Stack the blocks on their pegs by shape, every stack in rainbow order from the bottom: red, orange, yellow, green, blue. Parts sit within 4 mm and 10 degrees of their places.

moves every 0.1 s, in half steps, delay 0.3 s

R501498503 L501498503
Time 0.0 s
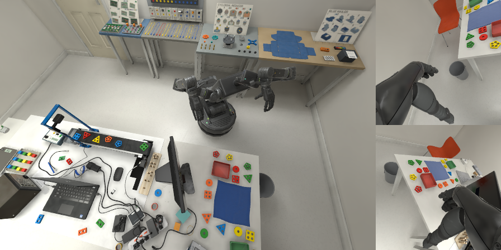C562 R509708386500600500538500408096t515488623i521606624m504606625r487607622l472604602e475714457 L623712403500600500462500592096t515512623i521394624m504394625r487393622l472396602e679695458

hold
Ri501500500r500489501l500498501
Ri502500500m501500500r500458494l502476507
Rm502500500r502437467l506446496
Rm502500500r503451448l507440468
Ri501500500r502479458l505464455
Rl501490466
Rl500501485
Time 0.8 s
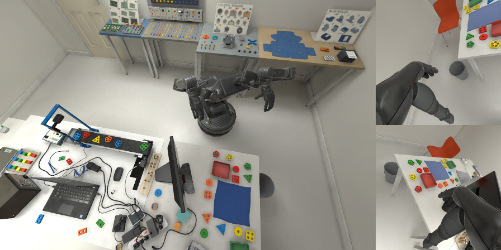C562 R509708386500600500538500408096t515488623i523605624m505606625r489548601l476560605e475714457 L623712403500600500462500592096t515512623i521394624m504394625r487393622l472396602e679695458

Ri500498501r500501495
R507508494500498500500t500506501i500491501m500494500l501501497 L514490503
R518524481500492500500t500511501i500486501m500488500 L535480505500502500500
R529546464500484500500t500512501i500488500m500488500l500500499 L564484507
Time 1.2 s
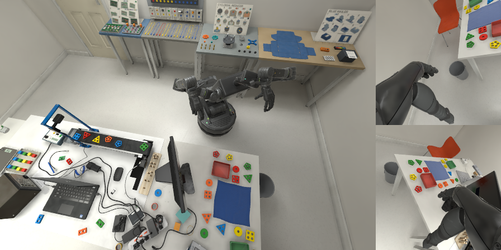C562 R509708386500600500538500408096t515488623i524605624m506606625r490539570l478539562e475714457 L623712403500600500462500592096t515512623i521394624m504394625r487393622l472396602e679695458

R538562450499476502500t500513500i500491500m500488500 L593500510499504502500
R543572444500470500500t500505500i500496500m500495500 L608516515500506500500
R543572444498468499500t500505500i500498500m500495500 L610526520500506500500e587542542
R540570447498466499500t500504500i500499500m500498500 L605532527498508499500e586546550
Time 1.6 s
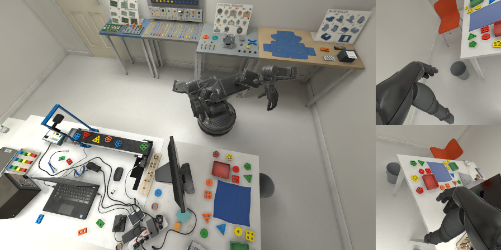C562 R515718379500600500548501412074t515502624i524589626m506592625r490540566l479539560e473719450 L635710404500600500463500593096t515512623i521394624m504394625r487393622l472396602e689698461

R538566450498464499500t500510500i500497500m500496500r500500498l501500498 L601536532498508499500e581552552
R537564452498464499500t500502500i500499500m500499500r501500500l501500500 L600540536500508500500
R536564451500464500500t500498500r500500501 L597544537502508501500
R536564451500464500500i500501500l500500501 L596546541500508500500
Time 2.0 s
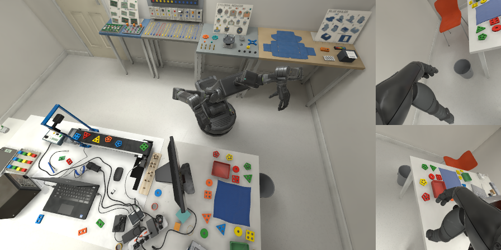C562 R523731368500600500566500425065t515507624i524587626m506588625r490540566l478539559e472725439 L655716408500600499468501595096t515512623i521394624m504394625r487393622l472396602e707708471

R536564451498464499500 L592548546500508500500
R536564451498464499500 L588550550500510500500e549568581
R536568450498464499500 L586552554501510498500e541566590
R539570448498464499500 L583554557501510498500e531566593
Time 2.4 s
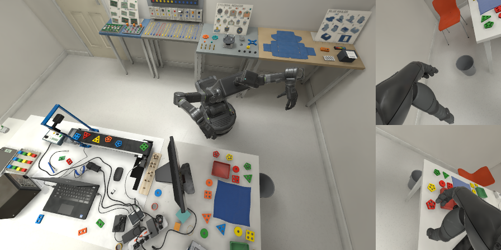C562 R530746357499600501584501446064t515508624i524586626m506587625r490540566l479539559e476726429 L676727416500600499474501596096t515512623i521394624m504394625r487393622l472396602e721723485

R540574447498464499500 L580554560500510500500
R539572448500468500500 L574556564502510501500
R536568450500474500500 L571556568502510501500
R530554460498482499500 L565556572500510500500
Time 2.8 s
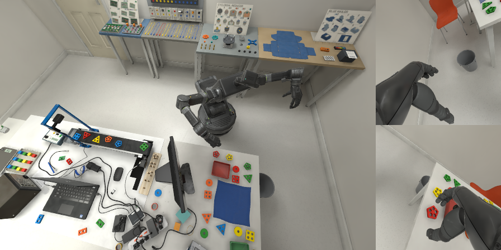C562 R538761345499600500596501471064t515507624i524586626m506587625r490540566l479539560e484723417 L694738427500600499481501598096t515512623i521394624m504394625r487393622l472396602e728737506

R521540472498488499500e528520461 L559556576500508500500
R512522485 L555556581500508500500
R504508495 L550556583500508500500e462550599
L542556587500510500500e454552592
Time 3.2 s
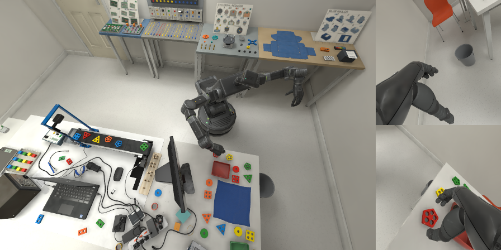C562 R546775335499600500599501488064t515507624i524586626m506587625r490540566l479539560e493725405 L709751442500600500489500599096t515512623i521394624m504394625r487393622l472396602e726751528

L537556589500510500500
L531556593500508500500
L521554596500508500500
L512552599500508500500e429548567
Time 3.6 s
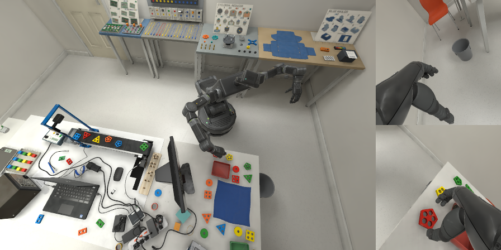C562 R547777334500600500599500489064t515507624i524586626m506587625r490540566l479539560e494726404 L719764460500600500495500600096t515512623i521394624m504394625r487393622l472396602e716762549

L502548601503506499500e424550559
L491540597503506499500e426548549
L479532588e426538543
L474522574500504500500e434532533
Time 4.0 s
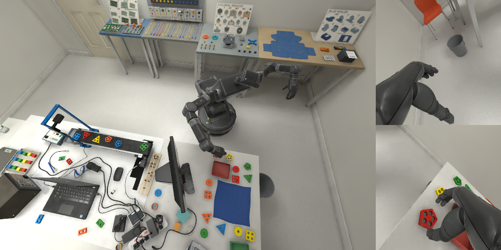C562 R547777334500600500599500489064t515507624i524586626m506587625r490540566l479539560e494726404 L723776480500600499501501600096t515512623i521394624m504394625r487393622l472396602e700772565

L473510554e452526520
L480502529
L491500512
hold
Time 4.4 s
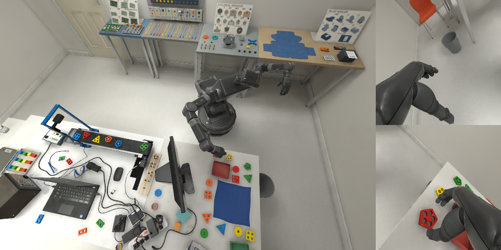C562 R547777334500600500599500489064t515507624i524586626m506587625r490540566l479539560e494726404 L719782498501600499504501600096t515512623i521394624m504394625r487393622l472396602e686780572

hold
hold
hold
hold
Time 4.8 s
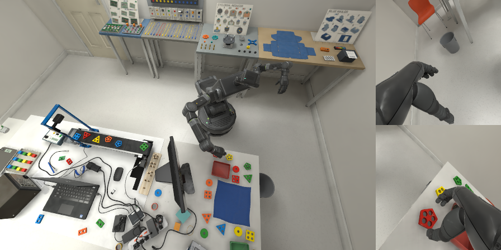C562 R547777334499600500599501489064t515507624i524586626m506587625r490540566l479539560e494726404 L717782500500600500504500600096t515512623i521394624m504394625r487393622l472396602e684781573

R499496504 L499496502
R499494504
hold
L499498502
hold
R497500501500498500500
R497502503501498498500
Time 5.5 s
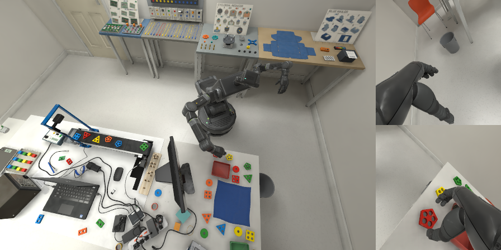C562 R547777334500600500599500489064t515507624i524586626m506587625r490540566l479539560e493726405 L717782500500600500504500600096t515512623i521394624m504394625r487393622l472396602e684781573

R493506506501496498500
R493512508
R495518507500496500500
R496520505
R497520503
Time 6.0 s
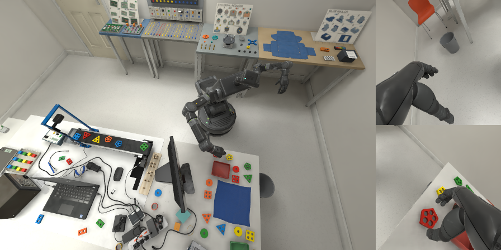C562 R546778335500600500600500491064t515507624i524586626m506587625r490540566l479539560e493727405 L717782500500600500504500600096t515512623i521394624m504394625r487393622l472396602e684781573

R499518502
R499514502
R499508502
R499504502
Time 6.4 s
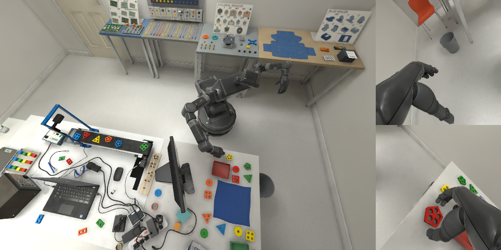C562 R545783335500600500600500492064t515507624i524586626m506587625r490540566l479539560e492729404 L717782500500600500504500600096t515512623i521394624m504394625r487393622l472396602e684781573

hold
hold
R500498500
R500500500
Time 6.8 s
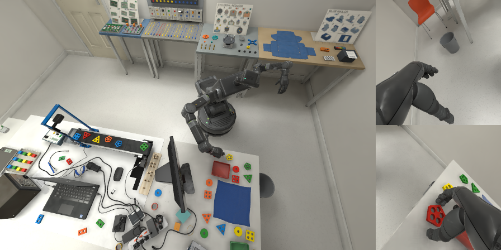C562 R545785335500600500600500493064t515507624i524586626m506587625r490540566l479539560e492730404 L717782500500600500504500600096t515512623i521394624m504394625r487393622l472396602e684781573

R501502503
R501504503
R499504502
R499498502
hold
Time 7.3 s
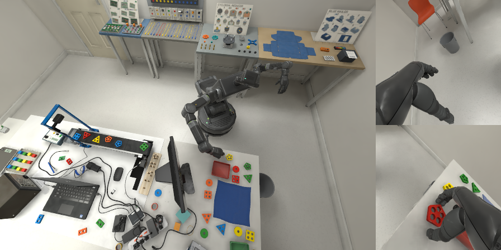C562 R545785335500600500600500492064t515507624i524586626m506587625r490540566l479539560e492730404 L717782500500600500504500600096t515512623i521394624m504394625r487393622l472396602e684781573

Rm501500500
hold
hold
hold
Rt500502500i500499500m500499500
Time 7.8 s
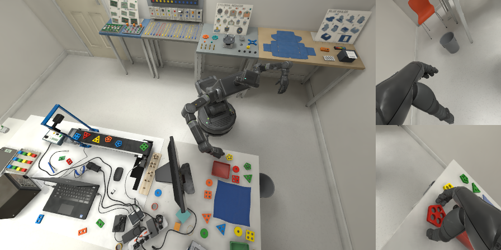C562 R545785335500600500600500492064t515507624i524586626m507587625r490540566l479539560e492730404 L717782500500600500504500600096t515512623i521394624m504394625r487393622l472396602e684781573

Rt500507500i500494500m500493500
Rt500512500i500489500m500488500
Rt500512500i500489500m500488500
Rt500501500i500499500m500499500
Rt500507499i500499499m500498499r500500498l500500499
Rt501514498i499496499m500496499r500500497l501500497
Rt501515498i499494499m499493499r500500497
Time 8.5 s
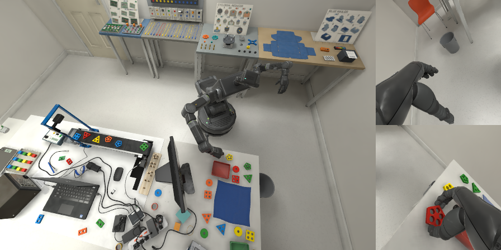C562 R545785335500600500600500493047t515515625i524577626m507577625r490540566l479539560e492730404 L717782500500600500504500600096t515512623i521394624m504394625r487393622l472396602e684781573

Rt501516497i499491499m499491498r500500497l501501497
Rr500500497
Rm500491498r500500497l500500498
R499496502r500500497l500500498
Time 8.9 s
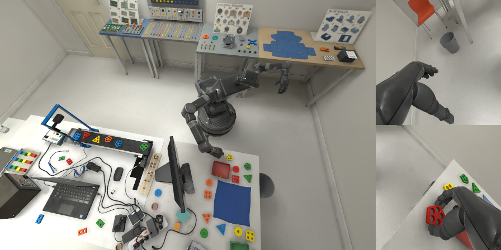C562 R545785335500600500600500492045t515518624i524578625m506578625r490540563l479539557e492730404 L717782500500600500504500600096t515512623i521394624m504394625r487393622l472396602e684781573

R499494502498500499500
R499484502m501491498r500501497l500501498
R497472501497502501500
R487456495499506502500
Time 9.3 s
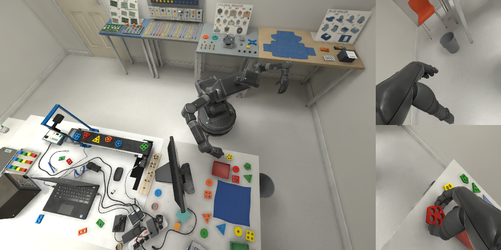C562 R545785335500600500600500493044t515518624i524576625m505577625r490540559l479540554e492730404 L717782500500600500504500600096t515512623i521394624m504394625r487393622l472396602e684781573

R473444492500512500500r500501499l500501499
R460438487500520500500
R451440483500528500500
R451444483500530500500t500515497r499501499l500501499
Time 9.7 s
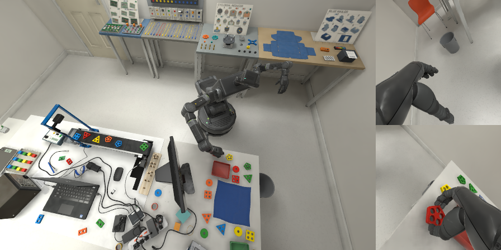C562 R543779334500600499599500489044t515518624i524576625m506577625r490541557l479541552e491728406 L717782500500600500504500600096t515512623i521394624m504394625r487393622l472396602e684781573

R451448483500530500500
R453450484500528500500
R455452483500526500500
R463462486500518500500
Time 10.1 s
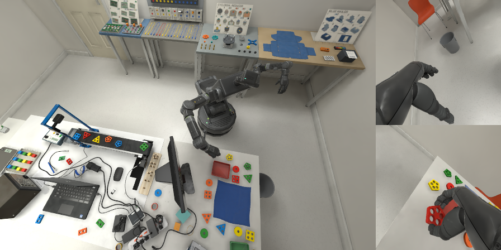C562 R533766331500600499595500470044t515517624i524576625m506577625r490542556l478542551e489725409 L717782500500600500504500600096t515512623i521394624m504394625r487393622l472396602e684781573

R471472491500510500500
R484484496499504502500
hold
hold
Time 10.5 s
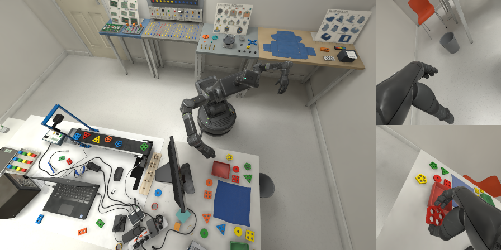C562 R524758327501600500589499455044t515517624i524576625m506577625r490542556l478542551e490723410 L717782500500600500504500600096t515512623i521394624m504394625r487393622l472396602e684781573

hold
hold
R499496502 L499496502e495492507
R499480504498500499500e497492503 L499484504498500499500e475432533
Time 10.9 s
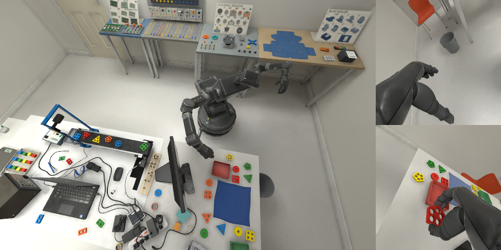C562 R523757327500600499589500454044t515517624i524576625m506577625r490542556l478542551e490723410 L717782500500600500504500600096t515512623i521394624m504394625r487393622l472396602e684781573

R499458508e494478504 L498468506e457368556
R497444507e498458506 L498454506498500499500e460340555
R499450504e506450502 L499454504e475346542
R503468499500500500500e509458499 L503464499e487368527
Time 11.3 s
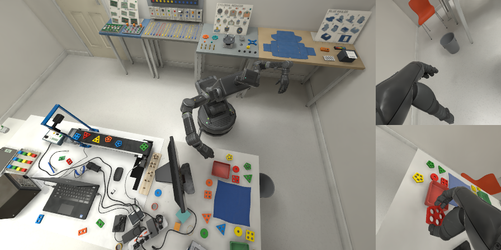C562 R523752327500600499589499454044t515517624i524576625m506577625r490542556l478542551e489721411 L717778501500600499504501600096t515512623i521394624m504394625r487393622l472396602e680767579

R504486495e508476495 L503478497502500501500e492396516
R502504494502500501500e505498493 L501494496e493436506
Le495474502
R500498500
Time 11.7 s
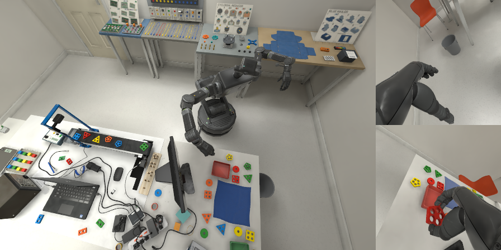C562 R523745328500600499589499454044t515517624i524576625m506577625r490542556l478542551e491712411 L717771501500600500505500600096t515512623i521394624m504394625r487393622l472396602e676738586

hold
hold
B501501498
B503507488
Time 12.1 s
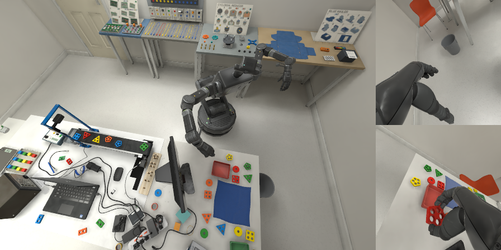C562 R523746327500600499589500454044t515517624i524576625m506577625r490542556l478542551e491712410 L717771500500600500505500600096t515512623i521394624m504394625r487393622l472396602e676734586

B508517472
L504502501 B514527455
B518534443
B520538435
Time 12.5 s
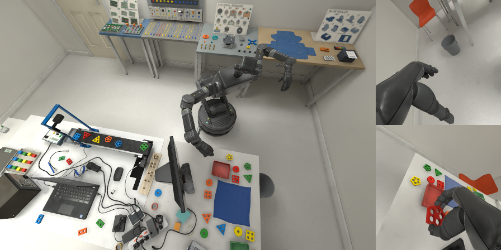C562 R518746329500600499587499450044t515517624i524576625m506577625r490542556l478542551e491712413 L719770495501600499508500600096t515512623i521394624m504394625r487393622l472396602e682734582

B520538434
B520536437
B516530448
B511522462
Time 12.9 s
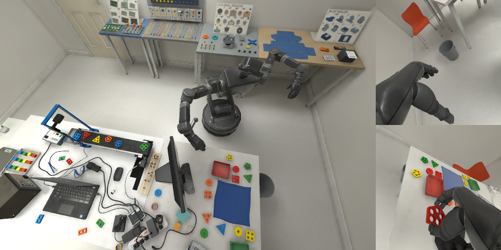C562 R505745342500600499576500435044t515517624i524576625m506577625r490542556l478542551e491712430 L732771468500600499526501596096t515512623i521394624m504394625r487393622l472396602e710734561

B506512479
B503502488
B503493481
B505487464
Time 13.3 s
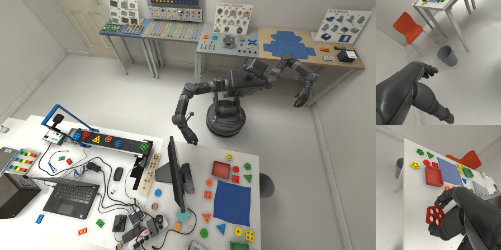C562 R496745351499600499568500427044t515517624i524576625m506577625r490542556l478542551e493712441 L737771449500600500538500593096t515512623i521394624m504394625r487393622l472396602e727734544

B506484452
B507484451
B506487460
B503493479
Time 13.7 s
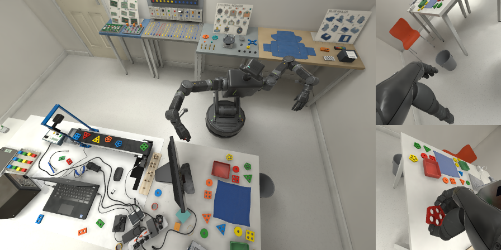C562 R477746361500600499561500421044t515517624i524576625m506577625r490542556l478542551e483712450 L726771437500600499546500589096t515512623i521394624m504394625r487393622l472396602e725734531

B504496494
B512493501
B524485501
B534477500
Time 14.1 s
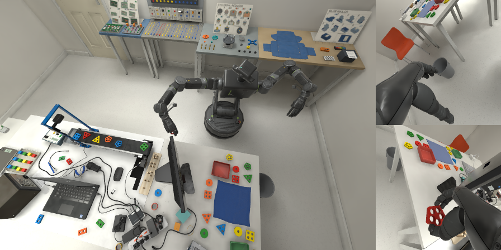C562 R462746371500600499554499416044t515517624i524576625m506577625r490542556l478542551e475712459 L717771426500600499553500585096t515512623i521394624m504394625r487393622l472396602e723734521

B542471500
B548468500
B552466500
B552465500
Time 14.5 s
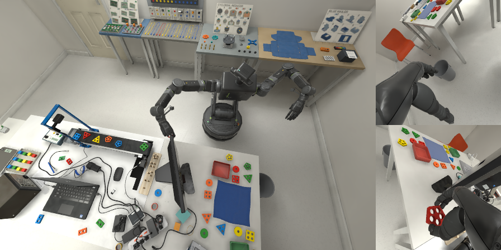C562 R453746358499600499555500416044t515517624i524576625m506577625r490542556l478542551e465712446 L707771414500600499553500585096t515512623i521394624m504394625r487393622l472396602e713734509

B549467500
B545470500
B538475500
B529481500
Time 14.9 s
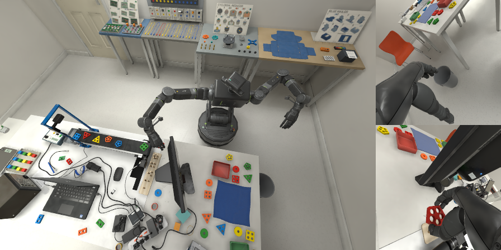C562 R435746338500600499555500416044t515517624i524576625m506577625r490542556l478542551e448712426 L689771394500600500553500585096t515512623i521394624m504394625r487393622l472396602e695734489

B518488500
hold
hold
hold
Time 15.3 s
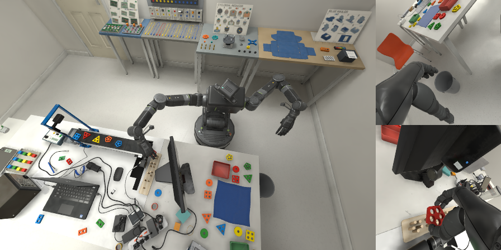C562 R425746325500600500555500416044t515517624i524576625m506577625r490542556l478542551e438712415 L679771382500600500553500585096t515512623i521394624m504394625r487393622l472396602e685734477

hold
hold
hold
hold
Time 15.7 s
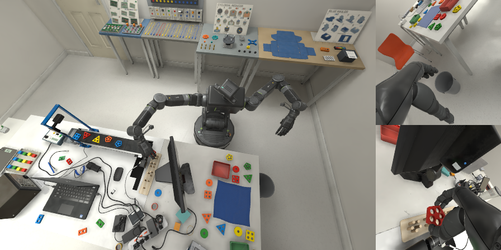C562 R425745326499600499555500416044t515517624i524576625m506577625r490542556l478542551e438712414 L679771383500600499553501585096t515512623i521394624m504394625r487393622l472396602e685734477

hold
hold
Rt502516498i498492499m501491498r500501500
R499502502
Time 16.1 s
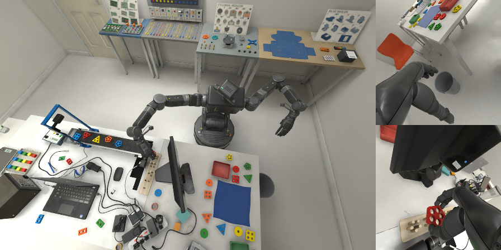C562 R425746326500600499555500416044t515517624i524576625m506577625r490542556l478542551e438712414 L679771382500600500553500585096t515512623i521394624m504394625r487393622l472396602e685734477

R498516506
R496534509503500499500
R495554513503502499500
R495566513
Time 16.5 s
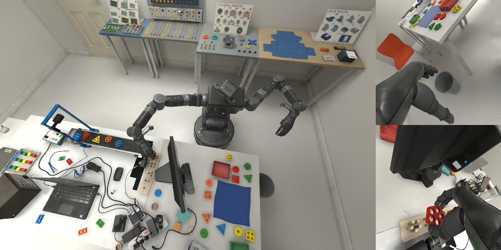C562 R425747326499600499555500416045t516517624i524576625m507577625r490543556l478542551e437713415 L679771382500600500553500585096t515512623i521394624m504394625r487393622l472396602e685734477

R494568515498502499500
R497558514498502499500
R498544510
R500530506
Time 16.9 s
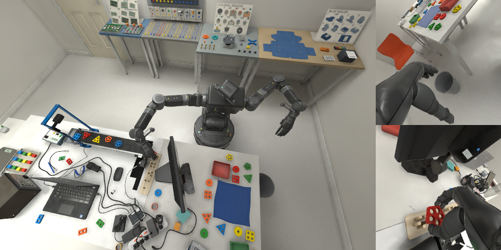C562 R424761329500600500554500416045t516517624i524576625m507577625r490543556l478542551e434719419 L679771382500600500553500585096t515512623i521394624m504394625r487393622l472396602e685734477

R499516504
hold
R502496501t500516497
hold
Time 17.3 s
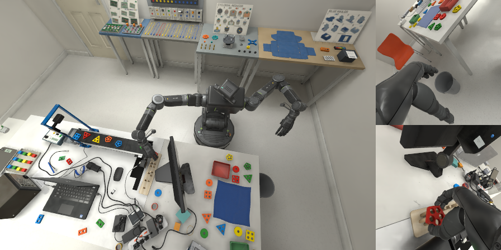C562 R423768330500600500553500415045t516517624i524576625m507577625r490543556l478542551e433722421 L679771382500600499553500585096t515512623i521394624m504394625r487393622l472396602e685734477

R502496501500502500500
R503500497500504500500
R506502496499506502500
R505506498
R502506501500502500500
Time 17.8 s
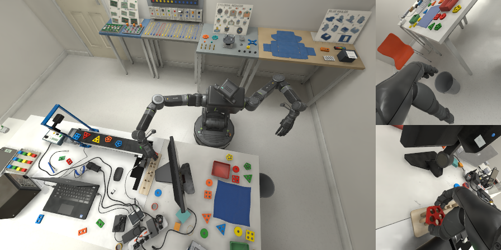C562 R423768330500600500552500415044t515517624i524576625m507577625r490543556l478542551e433722421 L679771382500600499553500585096t515512623i521394624m504394625r487393622l472396602e685734477

R499510502
R500510500
R502508501
R502508501
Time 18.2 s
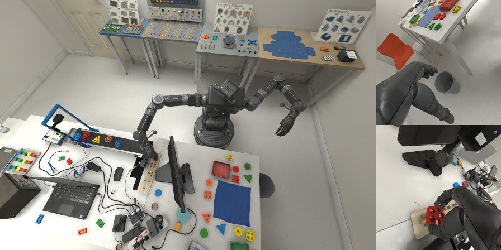C562 R424770329500600500550500414044t515517624i524576625m507577625r490543556l478542551e433722422 L679771382500600499553500585096t515512623i521394624m504394625r487393622l472396602e685734477

R501508503
R499508502
R500508500
R500508500
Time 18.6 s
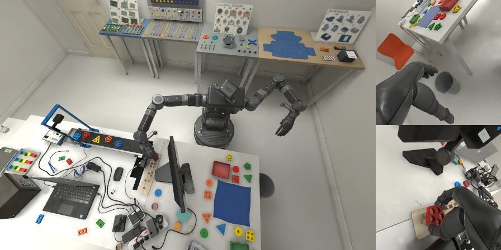C562 R424772329500600500550500414044t515517624i524576625m507577625r490543556l478542551e433723422 L679771382500600499553500585096t515512623i521394624m504394625r487393622l472396602e685734477

R502508501
R501508503
R501508503
R500508500
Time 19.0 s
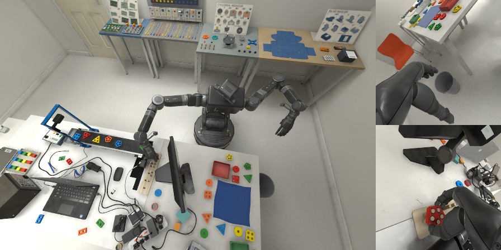C562 R424775329500600500550500413044t515517624i524576625m507577625r490543556l478542551e432724422 L679771382500600499553500585096t515512623i521394624m504394625r487393622l472396602e685734477

R500508500
R502508501
R502510501
R500510500
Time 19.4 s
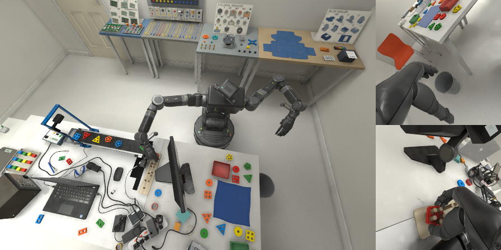C562 R424777329500600500550500414044t515517624i524576625m507577625r490543556l478542551e432724422 L679771382500600499553500585096t515512623i521394624m504394625r487393622l472396602e685734477

R500508500
R501506503
R501508503
R500508500
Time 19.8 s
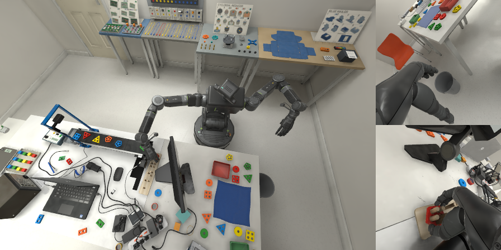C562 R424780329500600500550500414044t515517624i524576625m507577625r490543556l478542551e432725422 L679771382500600499553500585096t515512623i521394624m504394625r487393622l472396602e685734477

R500508500
R502508501
hold
hold
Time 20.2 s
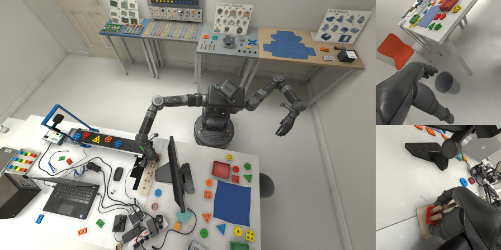C562 R424782329500600500550500413044t515517624i524576625m507577625r490543556l478542551e432726422 L679771382500600499553500585096t515512623i521394624m504394625r487393622l472396602e685734477

hold
Rt500511498i499495499m500494498
Rt500503500i500499500m500498500
Rt500499500i500501500m500501500
Rt500499500i500502500m500502500
Rt500499500i500502500m500502500
